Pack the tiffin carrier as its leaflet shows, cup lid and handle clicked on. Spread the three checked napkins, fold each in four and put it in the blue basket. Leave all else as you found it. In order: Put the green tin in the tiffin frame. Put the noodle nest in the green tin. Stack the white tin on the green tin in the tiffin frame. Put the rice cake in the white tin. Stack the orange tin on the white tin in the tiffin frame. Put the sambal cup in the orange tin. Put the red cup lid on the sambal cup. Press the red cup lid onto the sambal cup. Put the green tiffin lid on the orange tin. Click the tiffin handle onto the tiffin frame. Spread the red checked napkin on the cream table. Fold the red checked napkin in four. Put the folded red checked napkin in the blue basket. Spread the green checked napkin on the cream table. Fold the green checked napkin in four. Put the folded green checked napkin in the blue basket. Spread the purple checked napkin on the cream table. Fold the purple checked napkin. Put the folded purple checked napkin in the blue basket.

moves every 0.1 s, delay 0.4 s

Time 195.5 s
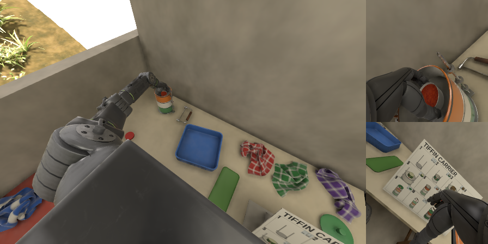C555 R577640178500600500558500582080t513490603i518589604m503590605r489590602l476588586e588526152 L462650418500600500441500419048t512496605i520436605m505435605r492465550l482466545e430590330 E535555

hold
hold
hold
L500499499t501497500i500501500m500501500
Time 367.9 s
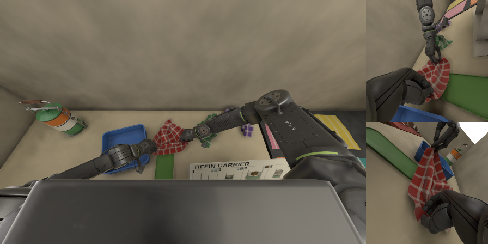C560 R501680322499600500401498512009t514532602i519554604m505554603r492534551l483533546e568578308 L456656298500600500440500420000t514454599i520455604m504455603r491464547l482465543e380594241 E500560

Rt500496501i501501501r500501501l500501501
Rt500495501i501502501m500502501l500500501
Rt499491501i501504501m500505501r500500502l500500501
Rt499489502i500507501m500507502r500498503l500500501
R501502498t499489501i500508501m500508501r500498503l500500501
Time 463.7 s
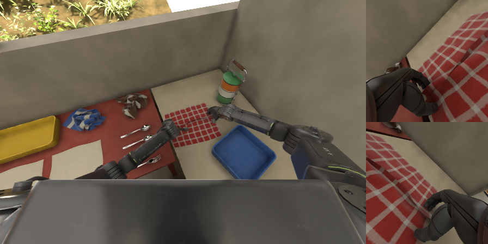C560 R542671360500600500465500594045t512509604i520567605m505567605r492534555l482533550e591592286 L477671338499600501529501404041t512486605i520433605m505432605r492466555l482467550e428621263 E500560

R500502499t499497502i500498501m500497501r500500498l500500498 Li500502500m500501500
Rt499494502r500500498l500500498 L499502499t502487498i500506499m500504499r500500498l501500499
Rt499495502i500499501m500499501r500500498 Lt502480496i499510498m500508498l501500498
Ri501500501r500501498l500501499 Lt502479495i499511498m500510498r500500497
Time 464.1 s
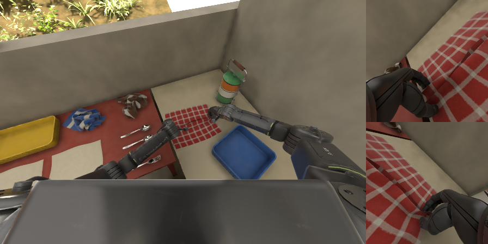C560 R542671359500600500465500594008t514533600i519554603m505555602r492534552l483533547e591592285 L477670338499600501528501404040t512488604i520435605m505435605r492466555l482467550e428621263 E500560

R500503498t500497501m500500501r499501500 Lt501488497l501500498
Rl500501501 L500501499t500499500i500503500m500503500r500500498l501500498
Rr500500502l500500502 L500501499t499504503m500500501r500500498
R500503498t500497501r500500502 L500502499t499506503i501499501r500500498l500500498
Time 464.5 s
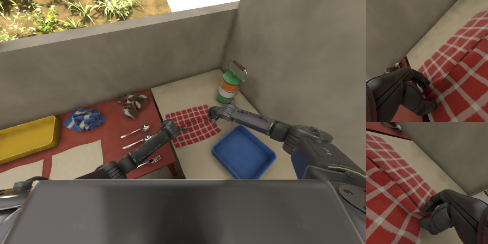C560 R542671360500600501465499594011t513528603i519552604m505552604r492534550l482533545e591592286 L477671338499600501529501404019t513473602i519442604m505441604r492466554l482467548e428621263 E500560

R500502498r500500502l500500502 Lt499505502r500500498
Rt500497501r500500502 Li501500501m500500501r500499499l500499499
Rl500500501 Lt500505501l500499500
R501503499r500499502l501499501 L500502499i500499501m500499501r500499501l500499501
Lr500500502l500500502
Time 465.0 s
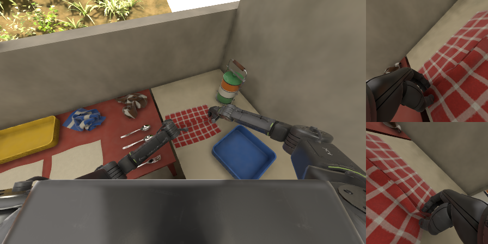C560 R542671360500600501465499594012t513527603i520551604m505552604r492535552l482534547e591592286 L477671338499600501529501404011t513470602i519447604m505445604r492467550l482467545e428621263 E500560

L500502499
Lt500503502r500500502l500501502
hold
Lt500503501
Rl500500501 Lr500500501l500500501
Rt499497501 Lt500503500
hold
Lt500502501
Lr500500501
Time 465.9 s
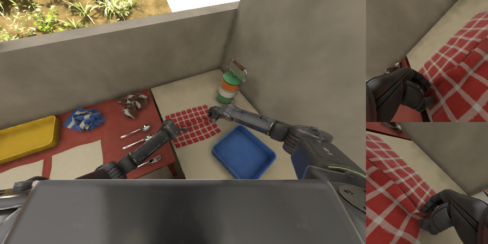C560 R542671360500600500465500594012t513527604i520551604m506552604r492534554l482533549e591592286 L477671338499600501528501404014t513472604i519446605m505445605r492466554l482467549e428621263 E500560

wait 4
Rt500499500 Lt500501500i500501500m500501500
Rt500505499i500497500m500497500l500500499 Lt500495498i500504499m500504499r500500499
R500502498t501512496i499494498m499493498r500500498l500500498 Lt501488496i499507498m500507498r500500498l500500498
Rt501517494i499491497m499491496l501500498 L500501499t502483494i499509498m500508497l501500498
Rt501514495i499493498m499492497r500500498l501501498 L500501499r500500498
R500501499r500500498l501501498 Li499506498m500506498r500500498l501499498
Rt501511496r500500498 Lt501489496i499507498r499500498
R500502499t501512495i499493498m500493497r500500498l500500498 Lt501489496i499508498m499507498r499500498l500500498
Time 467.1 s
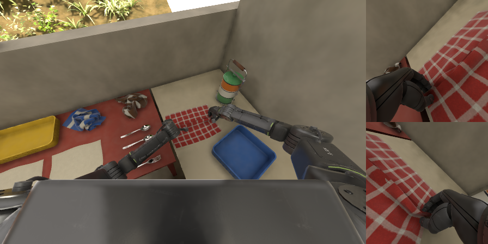C560 R542671359500600500465500594001t514534601i519547603m505548603r492534553l482533548e591592285 L477671338499600501529501404004t513466602i519450604m505450603r492466553l482467547e428621263 E500560

Rt501513495r500500498l500500498 Lr500500498l500500498
Ri499493498r500500498 Lt501488495i499509497m499508497r500499498
Rm500492497r500501498l500501498 Lt501487495i499509497r500499498
Rt501514495i499492498 Lr500499498l500499499
Ri499492497
Rt501515494m499491496r500501499l500501499 Li499510496m500508496r500499499
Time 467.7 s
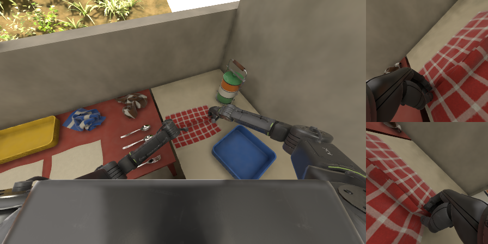C560 R542671360500600501465499594001t513534602i519546604m505548604r492534549l482534544e591592285 L477671338499600501529501404000t513464602i519451605m504451604r492465549l482466544e428621263 E500560

Ri499491497 Lt501487494
hold
Rr499501499 Lm500508497
Rt501516494m500490496
Lt502487494
Rt501517493
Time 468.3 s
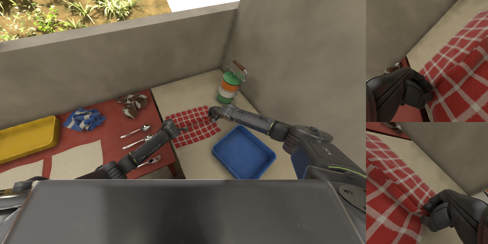C560 R542671360500600501465499594001t513533603i520545605m505547605r492535547l482535543e591592286 L477671338499600501529501404000t513464602i520452604m504453603r492464547l482465543e428621263 E500560

Lt502486494
hold
Li498509497
R500502498500500500500
R500499498 L499498499m500507497
R500494498 L499494499
R500487499i497491496m499490495 L499487499
R500480499 L500480499500499499500t502486494
R500476500502500501500t501518492 L501476500501500499500
R500475501503500501500 L501476501502500500500m500507497e511504492
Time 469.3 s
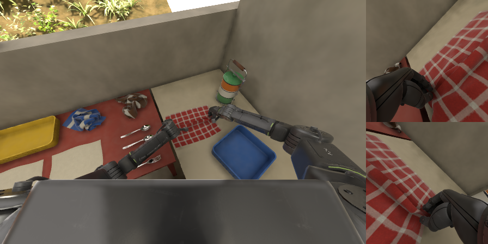C560 R542670359500600501465499594001t514533603i521545605m505546605r491536547l482535542e592592285 L477670338499600501528501404000t513463602i520453605m504454604r492464547l482465543e428621263 E500560

R501476503504500501500 L501477502504501501500e519507485
R501477504504500502500 L502478502505501502500i498510497e523508482
R502477505505500502500 L502478502505501503500i498510496e521507486
R501477505505500502500 L502478503505501503500t502485493e519505489
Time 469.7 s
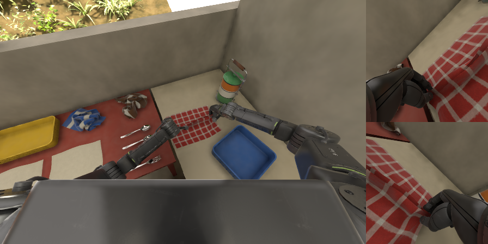C560 R542664359500600502465498594000t513532603i519545605m505546605r491536547l482535542e595590284 L477664338500600501529501404000t513463602i520453605m504454604r492464547l482465543e428621262 E500560

R501477505505500502500 L502477503506501503500i498510496e517504491
R501477505505500502500 L502477503506502502500e514502493
R500477506506500502500 L501478504506502502500e512502495
R499477506506499502500 L500478504506502502500e510501498
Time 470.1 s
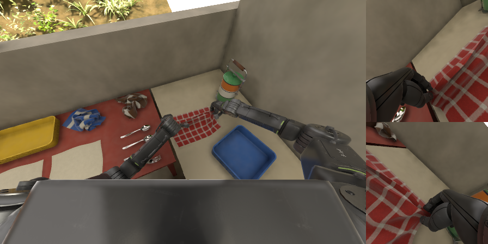C560 R542657361498600507465493593000t513533603i519545605m505546605r491536547l482535542e598587283 L478657339498600506527506404000t513463603i520453605m504455604r492464547l482465543e435624257 E500560

R497478507506499502500 L498478506506501502500e508500500
R497478508506499502500 L498478506506501502500e507500502
R497478508505499502500 L497478507505501503500e506499503
R497478508505499502500 L497478507505501503500e505499504
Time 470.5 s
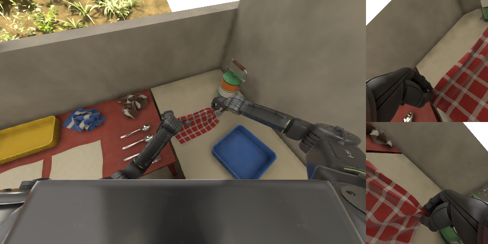C560 R543649364495599513465486593000t513533603i519545605m505546605r491536547l482535542e600585282 L478649341496599512525513404000t513463603i520453605m504455604r492464547l482465543e439625255 E500560

R497478508505499502500 L497478507505501503500e505499504
R496478508506499502500 L497479507506501502500e504499504
R496477508506499501500 L497479506506501502500e503499504
R496478507506499501500 L497479506506501502500e503499505
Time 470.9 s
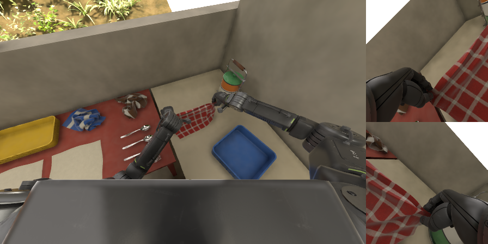C560 R542642367493598519464480591000t513533603i519546605m505546605r491536547l482535542e601583282 L478642343493598519524520405000t513463603i520453605m504455604r492464547l482465543e441625255 E500560

R497482506505499501500 L497482505
R497486504504499501500 L498486504503501501500
R498491503
L499496500
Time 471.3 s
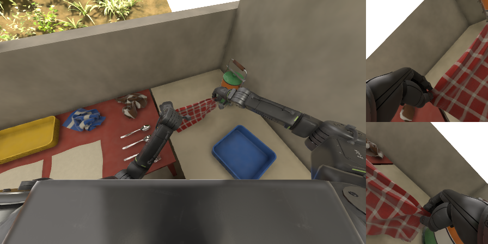C560 R541635370491596525464473589000t513533603i519546605m505546605r491536547l482535542e602582282 L477635346491596525522526406000t513463603i520453605m504455604r492464547l482465543e442624256 E500560

L499498499501500500500
hold
hold
hold
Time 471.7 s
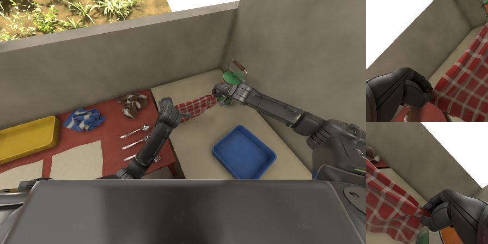C560 R541630372490595529463469588000t513533603i519546605m505546605r491536547l482535542e602581283 L476630348490595528521530407000t513463603i520453605m504455604r492464547l482465543e442624258 E500560

hold
hold
hold
hold
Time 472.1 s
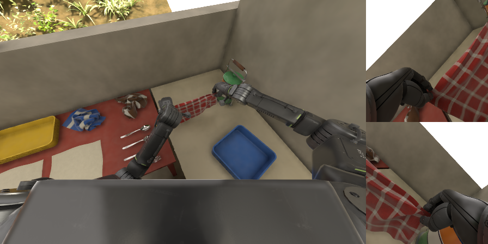C560 R541630372490595529463469588000t513533603i519546605m505546605r491536547l482535542e602581283 L476630348490595529521530407000t513463603i520453605m504455604r492464547l482465543e442624257 E500560

hold
R500498494 L500498495500501501500
R502496489 L502497490500503501500e503502492
R504494482 L505495482500505502500e506503486
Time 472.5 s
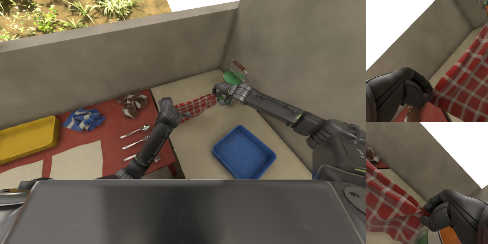C560 R541630372489595529463469588000t513533603i519546605m505546605r491536547l482535542e602581283 L476630348490595529521530407000t513463603i520453605m504455604r492464547l482465543e442624257 E500560

R506493476 L508493477500507502500e508504481
R506492472 L509492473499508503500e508503479
R507492472500500501500 L509492472499508503500e508502478
R507492472 L509492472499508503500e507502478
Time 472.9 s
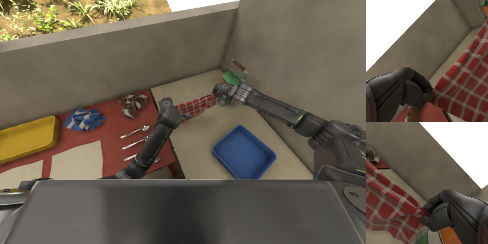C560 R542629368490595529463469588000t513533603i519546605m505546605r491536547l482535542e604581281 L478629344489595529517530406000t513463603i520453605m504455604r492464547l482465543e443625255 E500560

R507493472 L509493473499507502500e507502477
R508496471 L510496473499505501500e507501477
R509499472 L510499472500503501500e507501476
R510501472 L510501472
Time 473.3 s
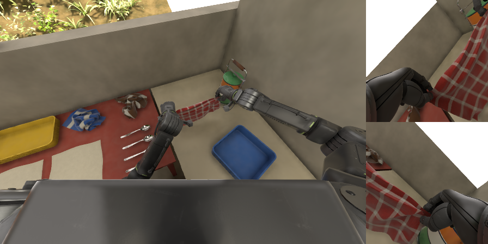C560 R544627361489595529463469588000t513533603i519546605m505546605r491536547l482535542e609579274 L480627337489595529508530405000t513463603i520453605m504455604r492464547l482465543e445626248 E500560

R510502472 L510502472
R510502473 L510503473
R508505477499500500500 L509505476499500499500
R503511488498500499500 L504511487
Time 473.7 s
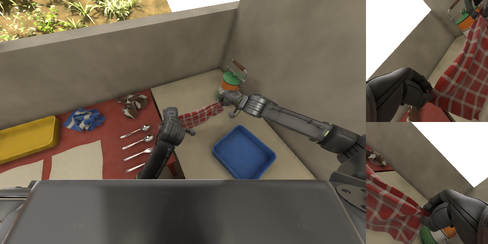C560 R547626350489595529464469588000t513533603i519546605m505546605r491536547l482535542e613576267 L484626327488595530503530405000t513463603i520453605m504455604r492464547l482465543e447626240 E500560

R498518500 L499517499498500499500e501499491
R495523509498500499500 L495523508497500499500e500499496
R494524513498500499500 L493525513
R493523514497500499500 L492524515498500499500
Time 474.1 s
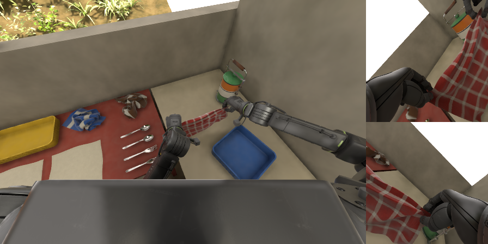C560 R550628344489595529464469588000t513533603i519546605m505546605r491536547l482535542e616574262 L487628320489595529503530405000t513463603i520453605m504455604r492464547l482465543e448626234 E500560

R492521516 L491522516498500499500
R490519518498500499500 L491520518498500499500
R490519519498500499500 L491519519498500499500
R490518520498500499500 L490519520498500499500
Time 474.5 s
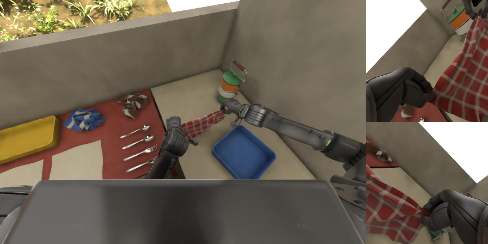C560 R548636348490596526463472589000t513533603i519546605m505546605r491536547l482535542e613579265 L486636324490596526503527404000t513463603i520453605m504455604r492464547l482465543e447626233 E500560

R490518520498500499500 L490518520498500499500
R490518520498500499500 L490518519498500499500
R490518519498500499500 L490518520498500499500
R491517519498500499500e482507521 L490518519498500499500
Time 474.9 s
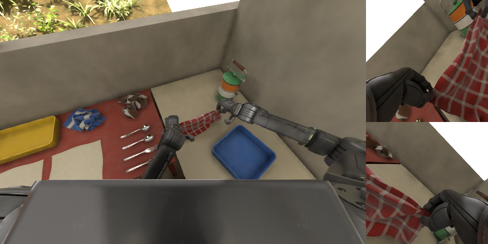C560 R545644355491597523463475589000t513533603i519546605m505546605r491536547l482535542e608584271 L483644331491597524504524403000t513463603i520453605m504455604r492464547l482465543e446626237 E500560

R491517520e481506521 L490518520498500499500e488500521
R491517520498500498500 L490518520498500499500e482499526
R490517521498500498500 L490518521498500498500e478497529
R490517521497500498500 L490517521497500498500e478495530
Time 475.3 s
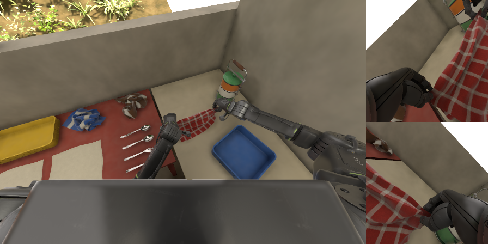C560 R543649361491598520462478590000t513533603i519546605m505546605r491536547l482535542e602587278 L480649337491597521504522402000t513463603i520453605m504455604r492464547l482465543e444626242 E500560

R490516521497500498500 L490517521497500498500e479493531
R490516521497500499500 L490516521496500498500e480492531
R490517520497500498500 L489516521496500499500e481491531
R490516521497500498500 L489516521496500498500e483490531
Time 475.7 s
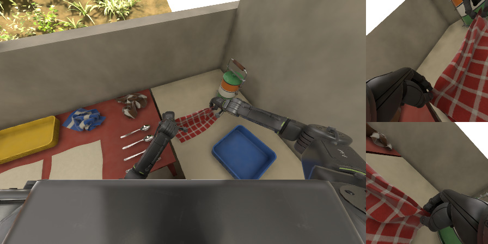C560 R540656368493598518462481591000t513533603i519546605m505546605r491536547l482535542e595588285 L477656344493598518504519402000t513463603i520453605m504455604r492464547l482465543e438625251 E500560

R490516521496500498500 L489516522497500498500e486489530
R490516521496500498500 L489517521497500498500e491490526
R490516520 L490517520497500499500
R492514517497501499500 L491515516497500499500
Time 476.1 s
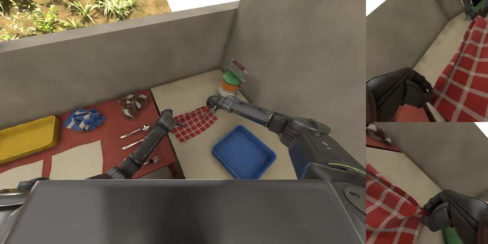C560 R537662375494599513462485591000t513533603i519546605m505546605r491536547l482535542e586589292 L474662351494599514504514401000t513463603i520453605m504455604r492464547l482465543e432623261 E500560

R494511512498501499500 L494511512497500499500
R497505507 L496506507
hold
hold
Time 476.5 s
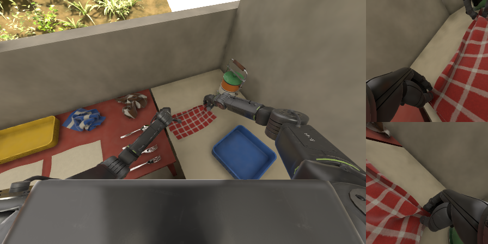C560 R534668382496600509461490592000t513533603i519546605m505546605r491536547l482535542e575588299 L471668358496599510505510401000t513463603i520453605m504455604r492464547l482465543e430620268 E500560

L500500499
hold
hold
hold
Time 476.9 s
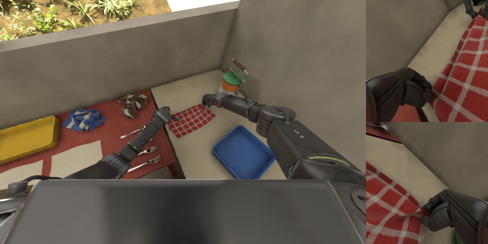C560 R533669384496600508462491592000t513533603i519546605m505546605r491536547l482535542e570588301 L470669360496600508505508400000t513463603i520453605m504455604r492464547l482465543e431619270 E500560

L500499499
hold
L501499499
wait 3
Rt501517493
Rt501510496i499496498m500497497r500500501l500500501 Lt501493497i499504498m501502499r500500501l500500501
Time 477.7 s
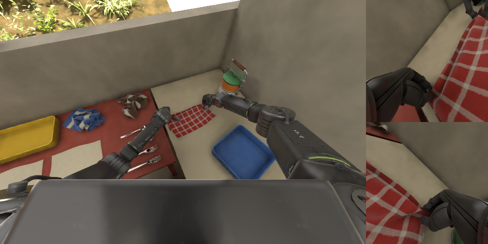C560 R533669384497600508462491592000t513533603i519546605m505546605r491536547l482535542e570588301 L471669360496600508505508400000t513463603i520453605m504455604r492464547l482465543e431619270 E500560

Rt500496500i500507500m500507500r500499503l501498504 Lt500507501i500494500m501492501r500503503l500501503
Rt499487501i501514500m500514500r500498507l501498506 Lt499517502i500487500m501486501r500503506l500501504
R499499497t499484501i501515500m500514501r500499505 Lt499520502i500486500m500485501r500501506
Rt499488501i500510500l500499503 Lt499514501i500491500
Ri500503500r500500502 Lt500506500m500497500r500499503l500500501
Rm500501500l500500502 Ll500500501
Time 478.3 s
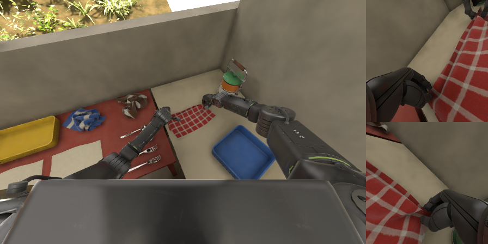C560 R533669384497600508462491592009t513530603i520551605m505552604r491535550l482534546e570588301 L471669360496600508505508400008t513469603i520448605m505448605r492467550l482466546e431619270 E500560

R500498498r500500502 Lt500501500i500499500m500499500l500500501
R500496498 L499496500t500505500i500495500m500495500l501501503
R500492498 L499493499t500503500i500497500m500497500
R499487498 L500487499t500507500i500493500m500493500l500500501
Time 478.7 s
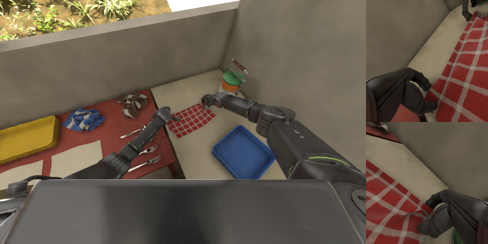C560 R533669384497600508462491592030t512518604i520560605m506561605r491534554l482533550e570588301 L471669360496600508505509400030t512482604i520439605m505439605r492466555l482466548e431619270 E500560

R499481498 L500483499t500507500i500493500m500493500
R499477498 L500478499
R500475498 L499476499
R500482498 L500482499
Ll501501500
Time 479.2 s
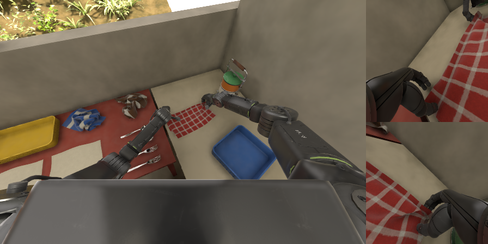C560 R533667384497600508462491592030t512518604i520560605m506561605r491534555l482533550e573587301 L471667360496600508505509400041t512487604i520434605m505433605r492466556l482467550e431619270 E500560

L500496499
R499498499
hold
hold
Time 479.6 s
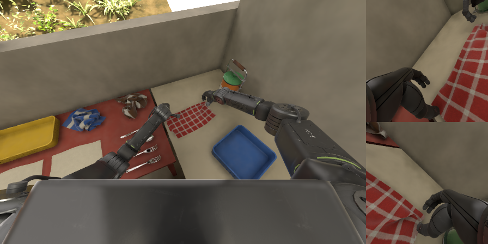C560 R533660384497600508462491592030t512518604i520560605m506561605r491534555l482533550e577584301 L471660360496600508505509400050t512492604i520429605m505429605r492466556l482467550e429619271 E500560

hold
R500499495500497500500t500502500i500498500m500498500 L502500496500501500500
R500499491500493499500t500505500i500496500m500495500 L504500493500502499500
R500499485500488499500 L508500488499504499500
R500500481499484499500t500504500i500496500m500495500 L510500484499505499500
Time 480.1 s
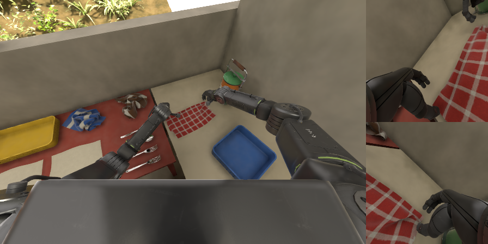C560 R533660384497600508462491592030t512518604i520560605m506561605r491534555l482533550e577584301 L471660360496600508505509400050t512492604i520429605m505429605r492466556l483468550e429619271 E500560

R501501478499481499500t500504500i500496500m500495500e511490499 L512500482498506500500
R501501477499480499500i500496500 L512500481498506500500
R501500477499480499500i500499500m500499500 L512499482498506500500
R500500476499480499500t501509497i499496499m499496498r500500499l501500498 L512500481498506499500
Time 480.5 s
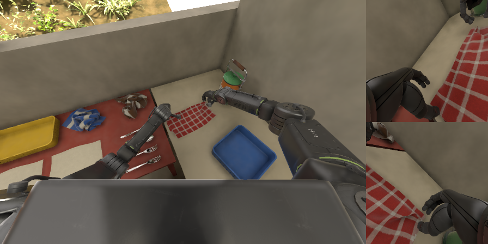C560 R533660380497600507452492587021t513522604i520556605m506556605r491534555l482533550e580583300 L473660357497600508501508400050t512492604i520429605m505429605r492466556l483468550e429619269 E500560

R500500476499480499500t500501500i499500500m500499500r500499500l501500500 L513500481498506499500
R500499477499479499500t501507498i499496499m500496499r500500499l500500499 L513501481498506499500
R500500477499479499500t501512496i499494498m500494498r500500498l500500498 L513500481499506500500
R500500478499479499500t500499500i501501500m500501500r500500501l500500501 L512500481499506500500
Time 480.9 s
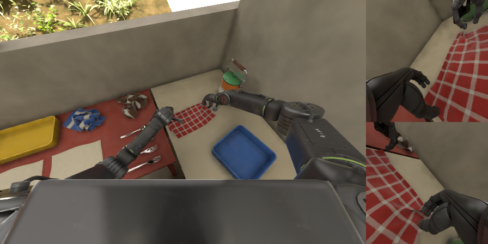C560 R534661373497600505433494574013t513526604i520553605m505552605r491534555l482533550e584581298 L477660351498600506494506400050t512492604i520429605m505429605r492466556l483468550e428620266 E500560

R500501477499480498500t499493502i501503501m500504501 L512500481499506499500
R500500477499480498500m500505502 L512500481498506499500e497501497
R500500477499480499500 L513500482498506499500
R500500478499480499500 L513500481498506499500
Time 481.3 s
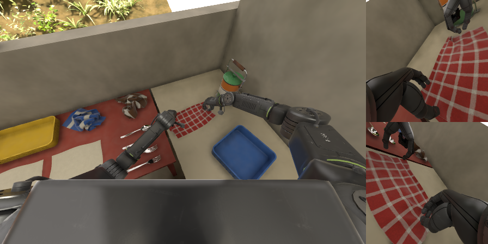C560 R534661366497600504417495556000t514536601i519548603m505547603r491534554l482533549e587584295 L482660345499600504487504401050t512492604i520429605m505429605r492466556l483468550e428621263 E500560

R500500478499480499500 L513500481498506499500
R500501478499480499500 L512500481498506499500
R500501480499483499500e500499501 L510500484499505500500
R500500485499487499500 L508500488499504500500
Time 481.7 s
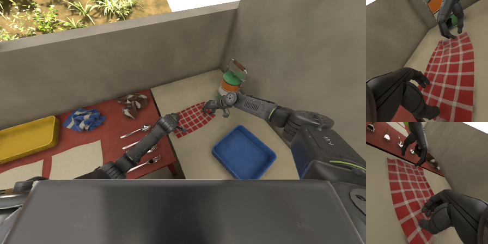C560 R534661358498600502407497535013t513526604i520552605m505552605r491534556l482533550e589585293 L486661339500600502480502402050t512492604i520429605m505429605r492466556l483468550e427621262 E500560

R500499491499492499500 L504500493
hold
L500499498
hold
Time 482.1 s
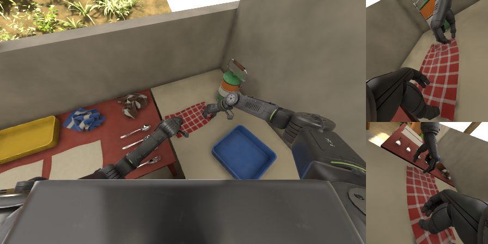C560 R534662352499600501401499516013t513526604i520552605m505552605r491534556l482533550e590585293 L490661334500600501475501403050t512492604i520429605m505429605r492466556l483468550e427622260 E500560

hold
hold
hold
hold
R499500500
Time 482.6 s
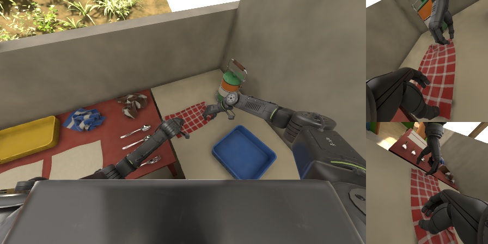C560 R535662351499600500401499512013t513526604i520552605m505552605r491534556l482533550e589585293 L490661333500600500474500403050t512492604i520429605m505429605r492466556l483468550e427622260 E500560

hold
hold
R500499499
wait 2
R501499502501502501500t500494500i500507500m500507500 Lt500499500i500501500m500501500
R503499505501503503500t500488500i500513500m500512500 L499500499
R505499510501505505500t500484500i500517500m500517500 L499501499
R507500514502507507500t500487500 L499502499
R508500516502508508500
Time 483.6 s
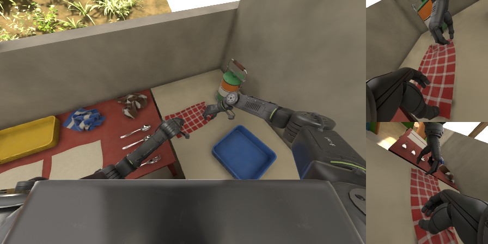C560 R535662351499600500401499512014t513526604i520552605m505552605r491534556l482533551e589585293 L490661333500600500474500403050t512492604i520429605m505429605r492466556l483468550e427622260 E500560

R508500516502509508500 L499502499
R508499517503509508500
R508500517503509508500 L499502499
R509500517503508508500
